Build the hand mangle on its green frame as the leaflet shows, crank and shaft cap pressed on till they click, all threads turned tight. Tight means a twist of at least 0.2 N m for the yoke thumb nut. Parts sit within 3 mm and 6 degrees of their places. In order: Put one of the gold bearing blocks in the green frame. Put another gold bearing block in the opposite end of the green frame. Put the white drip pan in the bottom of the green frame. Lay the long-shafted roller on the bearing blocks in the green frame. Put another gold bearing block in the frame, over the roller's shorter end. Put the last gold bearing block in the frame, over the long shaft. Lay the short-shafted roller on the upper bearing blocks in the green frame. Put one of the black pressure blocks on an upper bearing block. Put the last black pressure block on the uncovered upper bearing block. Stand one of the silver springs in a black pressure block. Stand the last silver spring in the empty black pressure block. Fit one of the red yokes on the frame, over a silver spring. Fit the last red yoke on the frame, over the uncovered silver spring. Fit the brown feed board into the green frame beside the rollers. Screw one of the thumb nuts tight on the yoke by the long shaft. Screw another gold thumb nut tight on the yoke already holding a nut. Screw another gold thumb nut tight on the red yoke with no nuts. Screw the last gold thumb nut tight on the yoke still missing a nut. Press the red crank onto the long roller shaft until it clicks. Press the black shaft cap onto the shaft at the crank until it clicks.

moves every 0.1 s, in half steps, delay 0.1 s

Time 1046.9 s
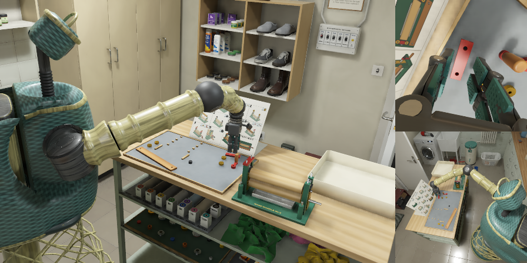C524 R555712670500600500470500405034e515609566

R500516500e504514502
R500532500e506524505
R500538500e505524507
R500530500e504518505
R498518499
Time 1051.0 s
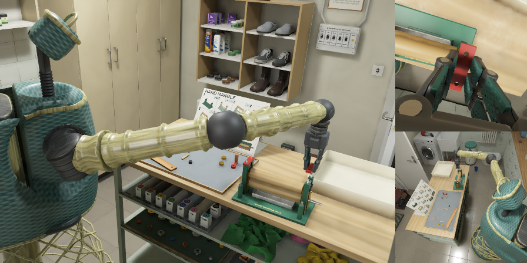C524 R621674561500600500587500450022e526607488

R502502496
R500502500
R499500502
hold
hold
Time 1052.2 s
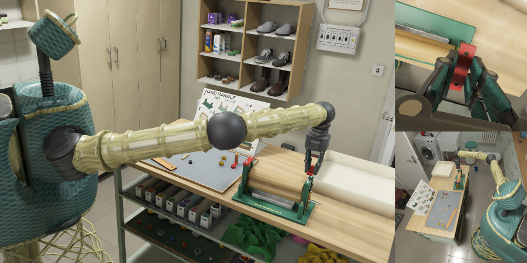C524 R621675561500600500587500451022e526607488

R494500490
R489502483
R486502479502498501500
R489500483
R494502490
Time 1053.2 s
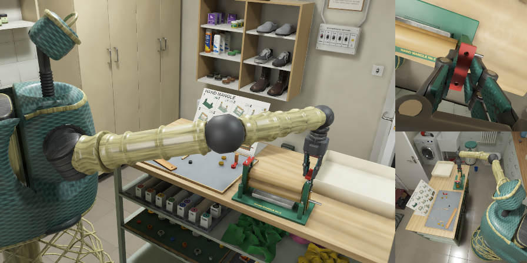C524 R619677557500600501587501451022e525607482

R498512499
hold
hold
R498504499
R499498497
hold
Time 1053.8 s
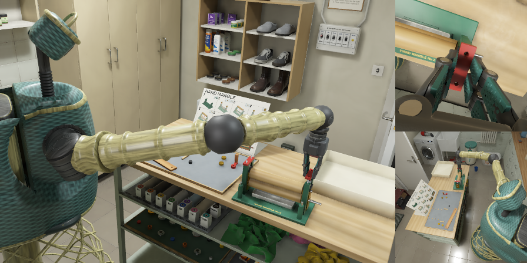C524 R619677556500600501587500451022e524607482

hold
R499500502
R499502502
R497506501
R497504501
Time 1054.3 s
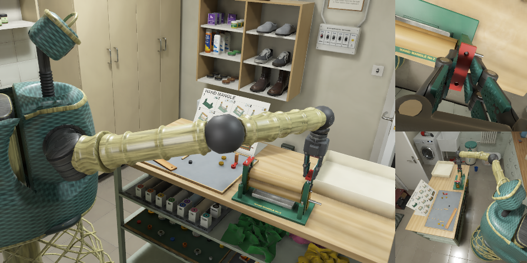C524 R619678556500600501587501451022e525607482

R499502502
R499498502
hold
hold
R497504501e502508496
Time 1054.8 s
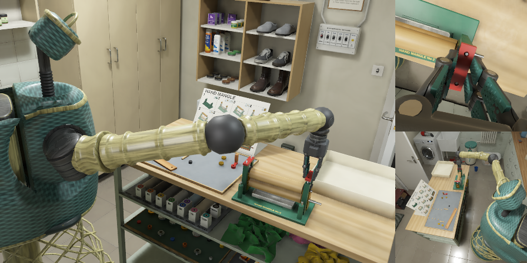C524 R619679556500600501587501451022e525607482

R499512502e502512496
R499516502
R497514501
R497508501
hold
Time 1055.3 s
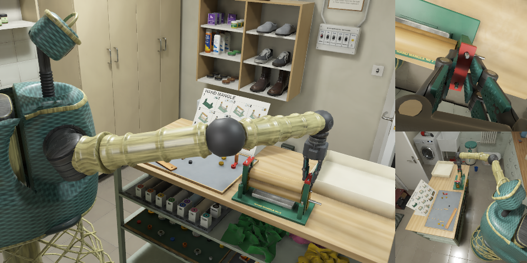C524 R619682556500600501587500451022e525610482

hold
R499500502500500500512
hold
hold
R498498499
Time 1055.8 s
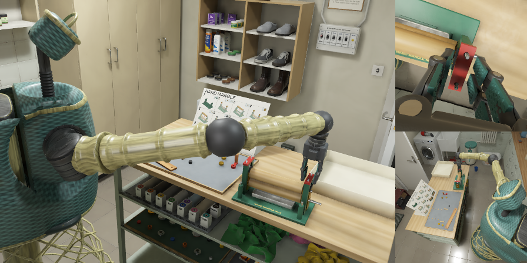C524 R619683556500600501587501451034e525610482

hold
hold
hold
R499474502
R493450505500500500520
R464452522500494500500
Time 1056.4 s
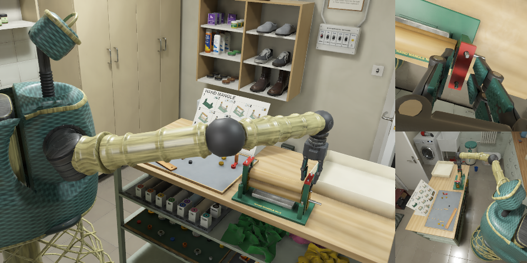C524 R619679556500600501587501451034e524607482

R431474541498488499500e489480478
R414490552498484499500
R408496556500480500500
R405498557501478503500e489484486
R404498559501478503500e493488492
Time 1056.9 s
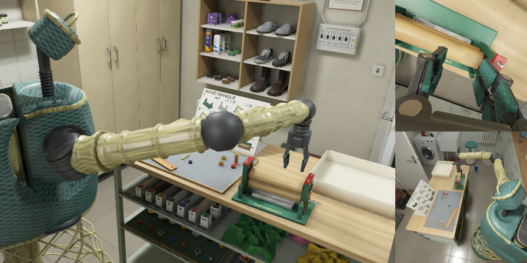C524 R600674568501600500593499464054e521601477

R404500559500478500500e495488497
R404500559500478500500e495486502
R405498557501478503500e496486507
R405500557501478503500e498486512
R407500558499478502500e498484517
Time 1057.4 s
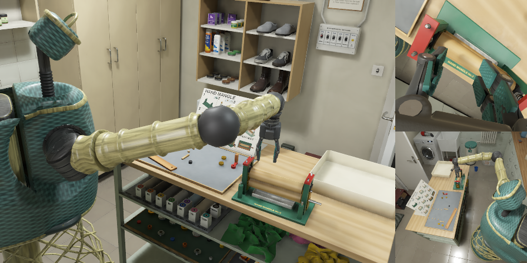C524 R574674583500600500599500483054e520597477

R406500559500478500500e500486522
R406500559502480501500e501486525
R405502557501482503500e501486528
R406510555501482503500e502488535
R408518556499482502500e504492540
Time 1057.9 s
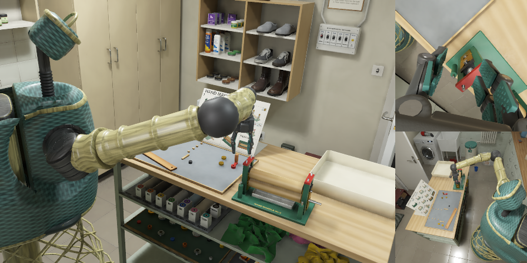C524 R549675598500600500600500502054e520593485

R410522557500480500500e506494546
R410522557502480501500e506494550
R406522555502480501500e505494552
R406522555501478503500e505496556
R408522556499478502500e504496563
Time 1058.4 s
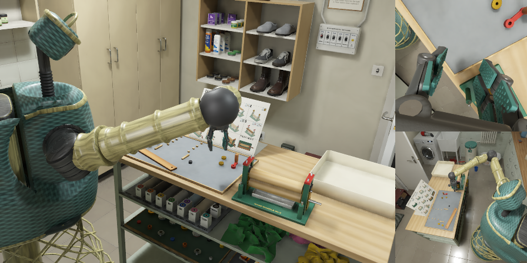C524 R524681613501600500598499520054e521591499

R411524555500480500500e502496566
R408522556502480501500e501498568
R409522554502480501500e499498572
R409524554500480500500e496500577
R410522557500478500500e494500580
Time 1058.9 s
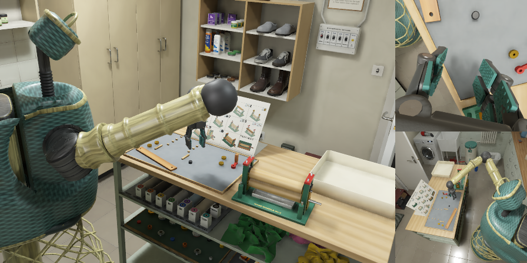C524 R500687628501600500592499539054e521590519

R408522556501478503500e492502581
R409522554501480503500e487500581
R409522554500480500500e484506587
R411522555500480500500e483508586
R409522554502480501500e479510588
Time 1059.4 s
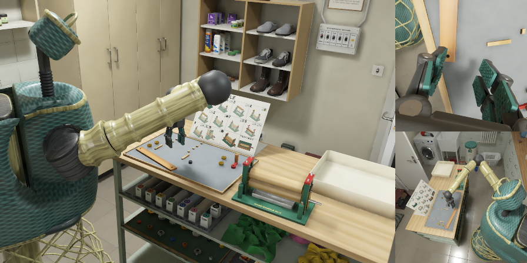C524 R475693643500600499583500556054e517591543

R411522555502480501500e476510586
R412522552502480501500e472512585
R422522547500482500500e474514577
R445526532500490500500
R470532518502496501500
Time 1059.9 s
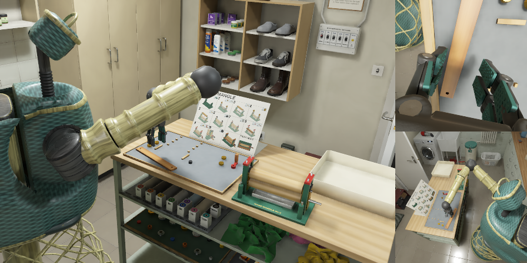C524 R452699657500600500571500570054e510594564

R488522505
hold
R500500500
hold
R500500500
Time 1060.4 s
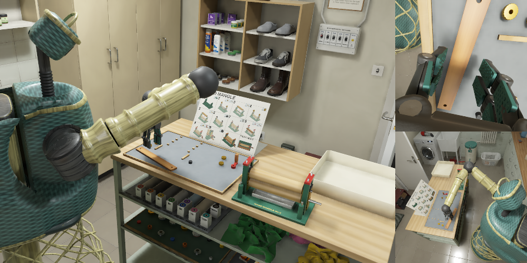C524 R450703658500600500571500571054e510595566

hold
R501500498
R503500499
hold
hold
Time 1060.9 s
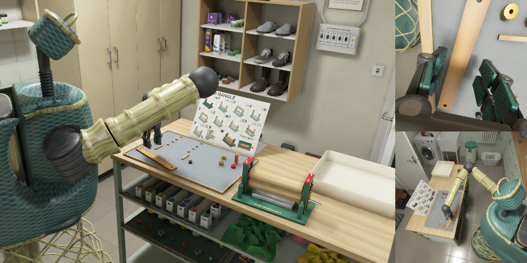C524 R450703658500600500571500571054e510595566

hold
R498520499
R498544499e503526515
R499558502e505536521
R499562502e502534522
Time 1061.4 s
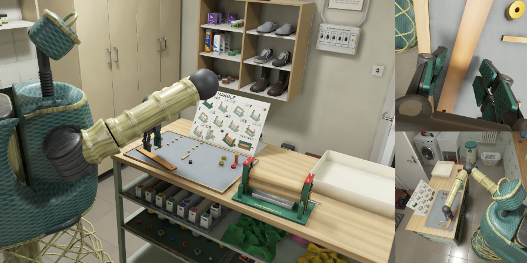C524 R450711658500600500571500571054e510600569

R498554499e502530519
R498540499500500500500
R501522498
hold
hold
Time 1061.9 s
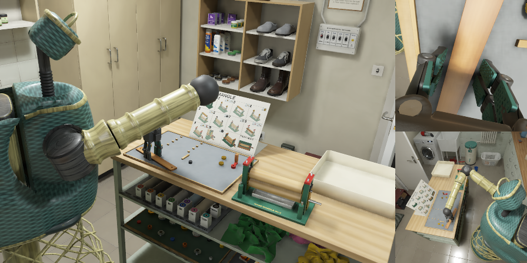C524 R450720658500600500571500570054e511604572

R497498501500500500476
hold
hold
hold
hold
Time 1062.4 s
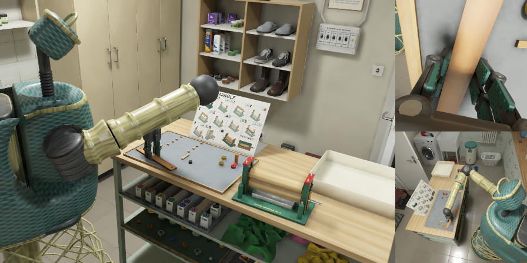C524 R450720658500600500571500570039e511604572

hold
R500472500
R504444497e499470479
R512418490500506500500e502458461
R526412480500512500500e505452446
R541428469500520500500e513460437
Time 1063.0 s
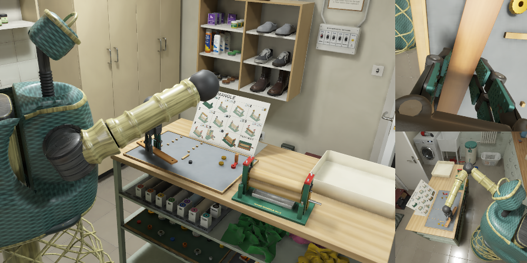C524 R453705656500600501574500567039e511596564

R552454461500528500500e516470434
R559472456500534500500e517476432
R561478455498536499500e514478433
R560480454497536501500e512480434
R560480454498538499500e512482434
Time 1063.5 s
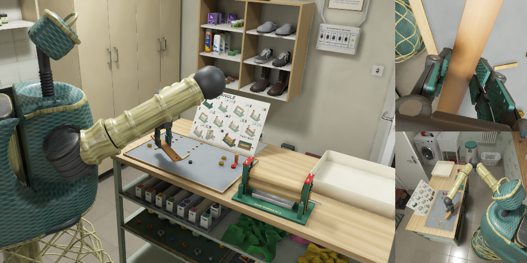C524 R468696644500600500591500542039e515589545

R560480454500538500500
R560480454500538500500
R559480456498536499500e504484437
R561480457498536499500e504488437
R561480457498538499500e503488438
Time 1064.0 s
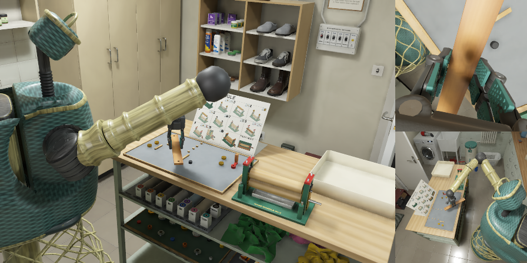C524 R484691632500600500600500508039e517585527

R560478454500538500500e501486437
R557480455500536500500e498488438
R560480454498536499500e497490440
R562480453498538499500e496490439
R562480453500538500500e496492439
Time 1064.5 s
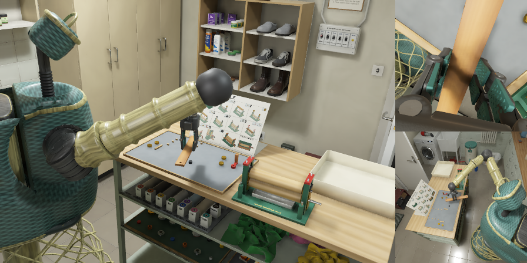C524 R501686620500600500596500473039e517582509

R562478453500536500500e495494441
R562478453499536497500e493494444
R562478453499538497500e491494448
R562480453498538499500e492496451
R562478453500536500500e491496452
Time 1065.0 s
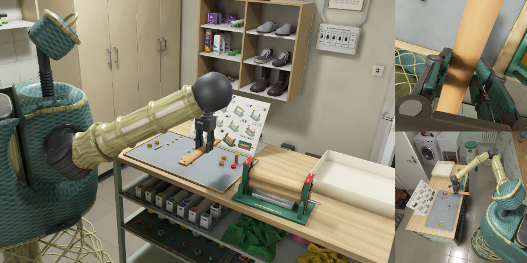C524 R518680607500600500581500441039e515581494

R562480453500536500500e490496454
R560480454498536499500e491498457
R562480453498538499500e490500459
R562482453498538499500e491500461
R562486453498538499500e492500464
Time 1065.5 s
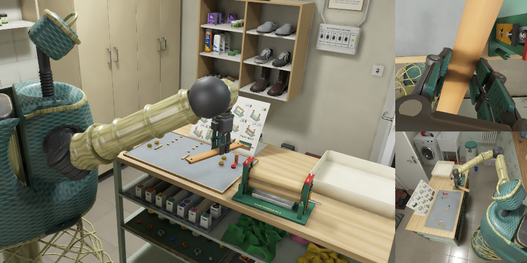C524 R535675594500600500555500417039e512581481

R560488454500536500500e492500469
R559490456500536500500e491502470
R558490458499536497500e493504474
R559492456499536497500
R559494456498538499500
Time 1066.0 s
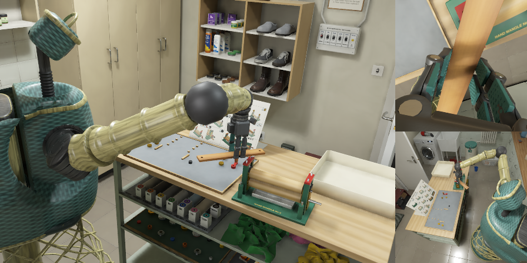C524 R552672582500600500524500403039e510582473

R557496455500538500500
R559494456500536500500e497506480
R559494456498536499500e498508483
R559494456498538499500e497504487
R559494456499538497500e497504487
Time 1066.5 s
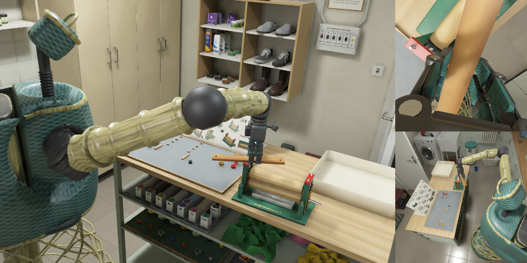C524 R568671569499600500488500401039e509583469

R558492458501536498500e498504490
R557494455500536500500e499504493
R559494456498538499500e500504496
R555496459498534499500e503504499
R538504470498522499500e503506499
